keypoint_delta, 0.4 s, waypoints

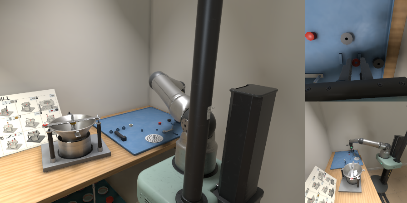R 181 524 1323, -1 100 0, 70 0 71, 19. Base. Camera 567, 1 29 96, 100 -2 0

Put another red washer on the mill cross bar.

R385436409504501503497501497 B500500500
